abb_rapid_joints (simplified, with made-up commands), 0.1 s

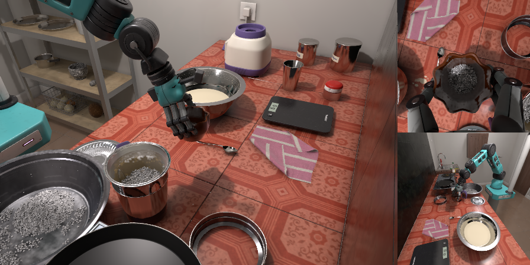R joints -26 41 88 4 25 96, 604 263 162, 42 13 -90, 30 -96 0, 80, tips 0 -50 122, 19 42 123, 0 45 123, -19 41 123. Camera 913 -242 571, -39 70 -60, 88 48 -2
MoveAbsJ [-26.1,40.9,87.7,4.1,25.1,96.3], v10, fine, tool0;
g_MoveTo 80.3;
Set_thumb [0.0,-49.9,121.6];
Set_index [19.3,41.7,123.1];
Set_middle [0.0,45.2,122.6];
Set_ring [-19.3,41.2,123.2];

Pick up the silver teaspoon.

MoveAbsJ [-30.3,35.8,98.5,5.9,20.1,99.8], v500, fine, tool0;
g_MoveTo 65.3;
Set_thumb [0.0,-37.1,122.5];
Set_index [19.3,34.7,123.2];
Set_middle [0.0,34.3,122.8];
Set_ring [-19.3,34.9,123.3];
